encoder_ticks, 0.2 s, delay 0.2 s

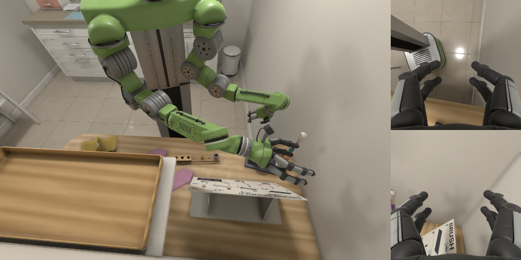R joints -29 18 78 13 60 -45 31, 670 259 1221, 54 83 -15, 80 -44 41, 107, tips 19 -61 146, 18 61 147, -18 61 147, -18 -61 146. L joints 46 -31 83 48 48 -152 -97, 253 459 865, -36 -2 -93, 32 94 -15, 58, tips 19 37 146, 18 -38 147, -18 -37 146, -18 37 147. Torso joints 721. Base. Camera 795 -89 1706, -57 16 -81, 31 95 -3
1723,2247,2933,2196,2736,1534,2404,107,19,-61,146,18,61,147,-18,61,147,-18,-61,146,2566,1690,2991,2593,2599,317,949,58,19,37,146,18,-38,147,-18,-37,146,-18,37,147,721,0,0,2048

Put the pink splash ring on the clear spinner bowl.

done
